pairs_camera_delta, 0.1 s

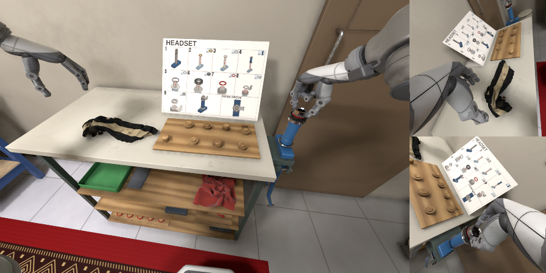R 280 -79 446, 6 69 72, -40 -64 65, 15, tips 15 28 134, 17 73 135, 7 47 78, -11 43 70. L -435 -148 482, 0 74 67, -82 38 -42, 81, tips 11 -2 134, 25 -100 136, 7 -100 135, -11 -100 131. Base. Head 5 42. Camera 390, 0 -74 -67

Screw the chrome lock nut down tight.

R: position x=-1 y=-1 z=+0 rotation rx=+0.4 ry=+21.9 rz=+19.7 grip=-15 thumb thumb_x=+3 thumb_y=+29 thumb_z=-10 index index_x=+5 index_y=-30 index_z=-12 middle middle_x=+0 middle_y=+0 middle_z=-4 ring ring_x=+0 ring_y=+0 ring_z=-3 | L: position x=+0 y=+0 z=+0 rotation rx=+0.0 ry=+0.0 rz=+0.0 grip=-1 thumb thumb_x=+0 thumb_y=+1 thumb_z=+0 index index_x=+0 index_y=+0 index_z=+0 middle middle_x=+0 middle_y=+0 middle_z=+0 ring ring_x=+0 ring_y=+0 ring_z=+0 | base forward=+0 left=+0 turn_left=+0.0
